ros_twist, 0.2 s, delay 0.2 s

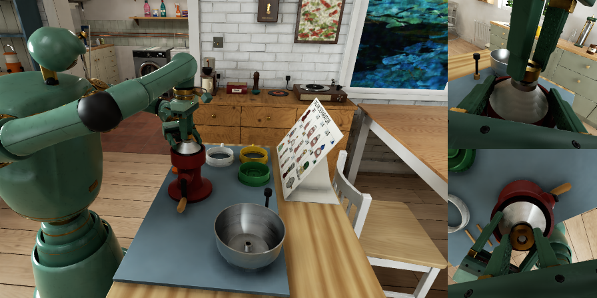R 529 10 240, 0 -1 -100, -21 -98 1, 33. L 525 16 201, 50 -85 -16, -86 -51 -1, 79. Base. Camera 720 -783 593, -8 89 -45, 100 9 1

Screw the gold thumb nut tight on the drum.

right_twist: {linear: {x: 0.000, y: 0.000, z: 0.000}, angular: {x: 0.02, y: -0.01, z: -1.98}}
right_gripper: {position: 0.023}
left_twist: {linear: {x: 0.000, y: 0.000, z: 0.000}, angular: {x: 0.00, y: 0.00, z: 0.00}}
left_gripper: {position: 0.078}
cmd_vel: {linear: {x: 0.000, y: 0.000}, angular: {z: 0.00}}
